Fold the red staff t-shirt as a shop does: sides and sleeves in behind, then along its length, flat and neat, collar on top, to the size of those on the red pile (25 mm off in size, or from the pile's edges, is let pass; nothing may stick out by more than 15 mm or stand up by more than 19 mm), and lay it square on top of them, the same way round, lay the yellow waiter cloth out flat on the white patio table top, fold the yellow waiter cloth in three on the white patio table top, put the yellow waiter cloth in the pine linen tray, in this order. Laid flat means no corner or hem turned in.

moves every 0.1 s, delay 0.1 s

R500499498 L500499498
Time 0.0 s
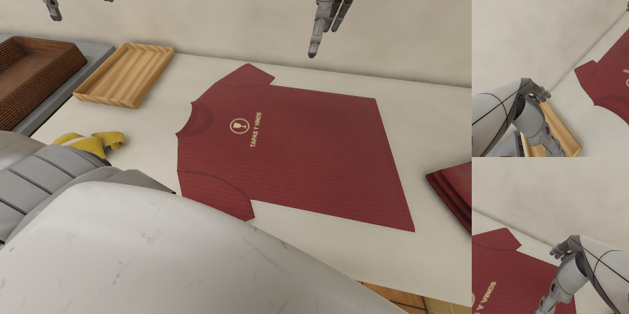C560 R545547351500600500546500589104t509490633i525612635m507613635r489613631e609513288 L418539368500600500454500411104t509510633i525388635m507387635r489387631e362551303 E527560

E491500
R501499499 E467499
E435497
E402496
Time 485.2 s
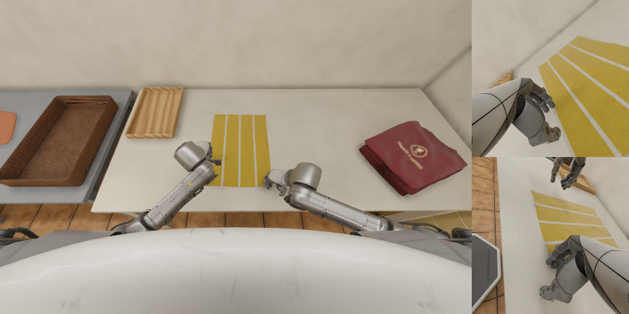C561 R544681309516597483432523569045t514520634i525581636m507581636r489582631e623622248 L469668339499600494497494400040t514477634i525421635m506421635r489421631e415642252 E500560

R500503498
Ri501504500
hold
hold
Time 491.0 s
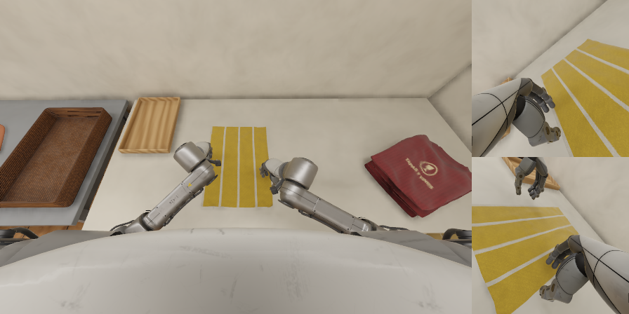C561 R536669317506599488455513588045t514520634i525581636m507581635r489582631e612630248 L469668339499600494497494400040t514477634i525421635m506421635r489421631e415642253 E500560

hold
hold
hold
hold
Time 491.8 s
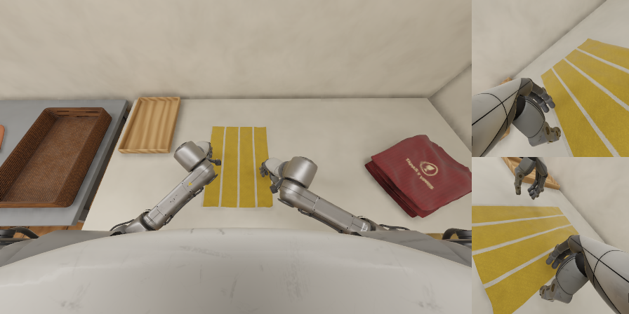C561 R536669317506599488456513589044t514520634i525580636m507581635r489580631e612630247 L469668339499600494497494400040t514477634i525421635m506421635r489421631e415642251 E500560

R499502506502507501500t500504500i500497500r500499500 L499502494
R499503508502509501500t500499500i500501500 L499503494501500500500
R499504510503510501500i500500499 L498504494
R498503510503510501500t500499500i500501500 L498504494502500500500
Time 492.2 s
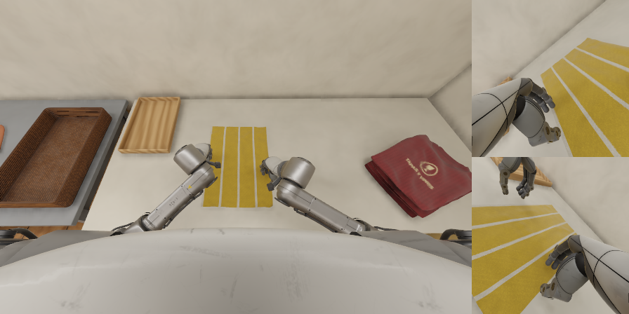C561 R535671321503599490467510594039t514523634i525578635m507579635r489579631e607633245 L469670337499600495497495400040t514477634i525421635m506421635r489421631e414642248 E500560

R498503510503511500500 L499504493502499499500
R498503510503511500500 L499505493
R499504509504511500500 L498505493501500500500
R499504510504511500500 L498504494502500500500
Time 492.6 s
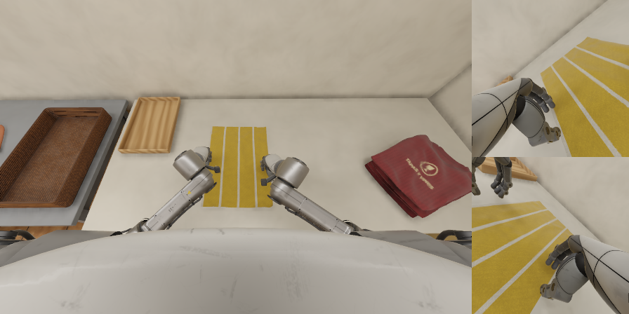C561 R535672326501600494482506598040t514523634i525579636m507579635r489579631e600637243 L468672335500600497498497400040t514477634i525421635m506421635r489421631e414642244 E500560

R498504510503510501500 L499504494
R498503509503509500500r500501500 L499504494501500500500
R499502507503508500500 L499503495501500500500
R499501504502506500500 L499502496
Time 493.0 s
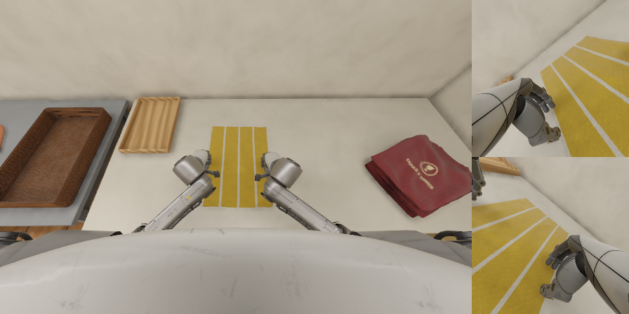C561 R534674330500600498497502600040t514523634i525579636m507579635r489579631e594640242 L468674332500600499497499400040t514477634i525421635m506421635r489421631e413642240 E500560

R500501502502504500500 L500501497
R500501501
hold
hold
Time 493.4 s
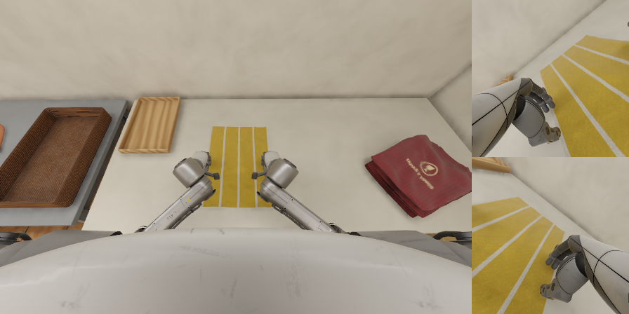C561 R534675332500600500502500600040t514523634i525579636m507579635r489580631e592640242 L468675332500600500498500400040t514477634i525421635m506421635r489421631e413642240 E500560

hold
L500500499
R500501498 L500501499
R500503498 L500503499501500500500
R500505498 L500505499
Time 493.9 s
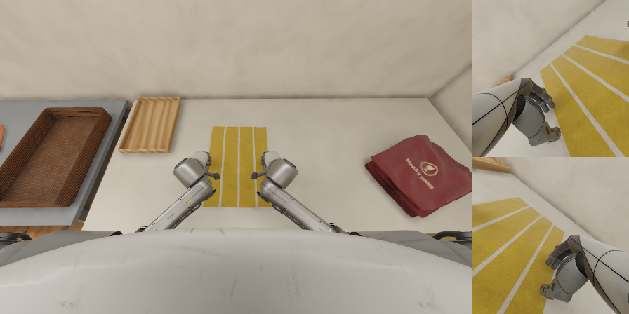C561 R534675331500600500502500600040t514523634i525579636m507579635r489580631e592640241 L468675332500600500498500400040t514477634i525421635m506421635r489421631e413642239 E500560

R500506498 L501506498
R500507497 L501507498
R501507497 L501508499
R501507498e503499500 L501508499501500500500
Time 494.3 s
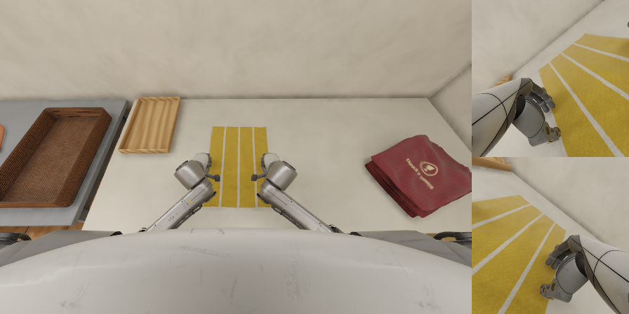C561 R534678331500600500502500600040t514523634i525579636m507579635r489580631e592640240 L468678332500600500498500400040t514477634i525421635m506421635r489421631e413642238 E500560

R501506498 L501507499
R500505498 L501505499
R500504498 L501503499
R500502499 L500502499
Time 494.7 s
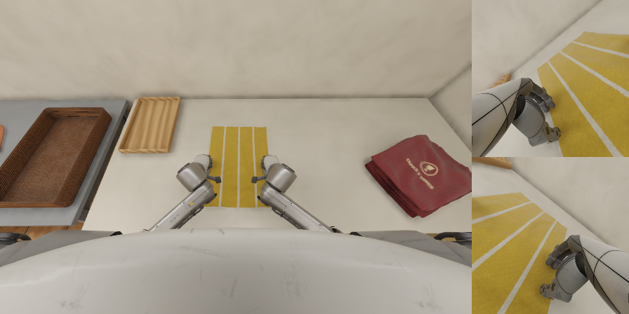C561 R534681330500600500502500600040t514523634i525579636m507579635r489580631e593640239 L468681332500600501498501400040t514477634i525421635m506421635r489421631e414642237 E500560

R500501499 L500501499
hold
hold
hold
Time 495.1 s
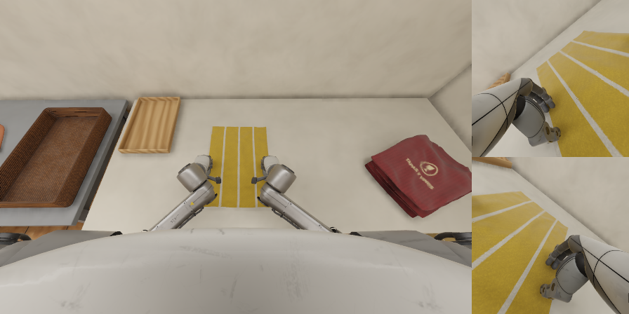C561 R535682330500600500502500600040t514523634i525579636m507579635r489580631e593640239 L469682332500600501498501400040t514477634i525421635m506421635r489421631e414642237 E500560

hold
R500501499 L500501499
R500502499
R500502499 L500501499
R500503499500500499500 L500502499
R500503499 L500502499
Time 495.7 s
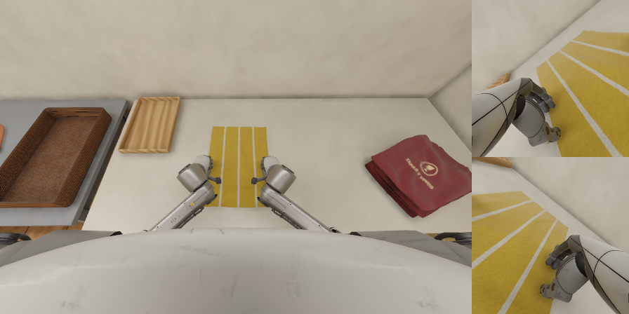C561 R535683330500600500502500600040t514523634i525579636m507579635r489580631e593640239 L469683332500600501498501400040t514477634i525421635m506421635r489421631e414642237 E500560

R500503499 L500502499
Lt500496500i499503500m500501500r500504500
Lt500491499i499506499m500502500r500505500
Lt501490499
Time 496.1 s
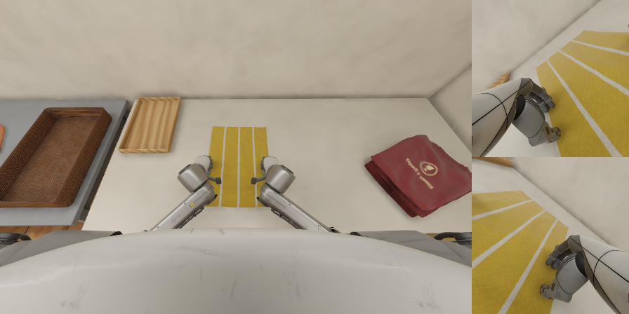C561 R535683331501600500502500600040t514523634i525579635m507579635r489580631e592640240 L469683332500600501498501400039t514477634i525422635m506422635r489423632e414642237 E500560

Lt500493499m500502500r500503500
Lt500497500m500502500r500503500
Lt499501500r500503500
Rt500501500i500499500m500499500r500499500
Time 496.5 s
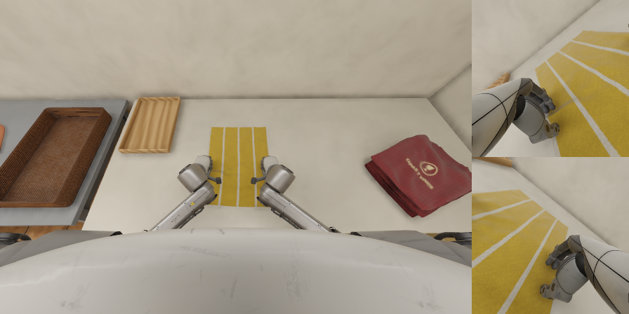C561 R534683331500600500502500600040t514522634i525578635m507579635r489580631e592640240 L469683332500600501498501400028t515470633i524427634m506425635r489428631e414642238 E500560

Rt501504500i500495500m500496500r500496500 Lt500494499i500504500m500503500
Rt501505500m500495500r500495500 Lt501487497i500508499m500505499r500501500
R500502499i500495500m500495500 Lt501483496i499510498m500505499
Rt501505500i500495500m500495500r500496500 Lt501486496i499509498m500505499r500503500
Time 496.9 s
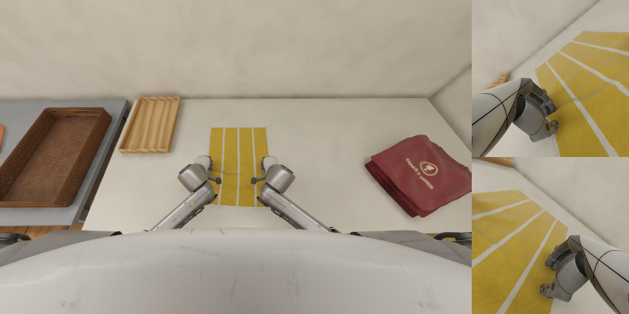C561 R534683330500600500502500600033t514525634i525574635m507574635r489575631e592640240 L469683332500600501498501400011t517459631i524433634m506429634r489430631e414642237 E500560

Rt501505500i500495500m500495500r500496500 L499501499t500491497i499507498m500505499r500504500
Ri500495500m500495500r500496500 L499501499t499495499i500505499m500504500r500504500
Rt501505500i500494500m500495500r500496500 L500501499t499496499m500503500r500503500
Rt501505500i500494500m500495500r500496500 L500501499t499495499i500505499m500503500r500503500
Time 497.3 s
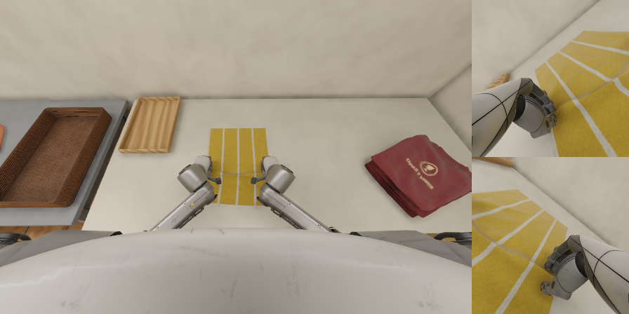C561 R534683331500600500502500600024t515528634i525569636m506568635r489570631e592640240 L469683332500600501498501400001t518453629i524438633m506434633r489434631e414642237 E500560

Rt501505500i500494500m500495500r500496500 L500502499t499494498m500503500r500503500
Rt501505500i500494500m500495500r500496500 Lt499494498i500506499m500503500r500503500
R501502498t501505500i500494500m500495500r500496500 L500502499500499500500t499493498
Rt501505500i500494500m500495500r500496500 Lt499493498i499507499m500502500r500502500
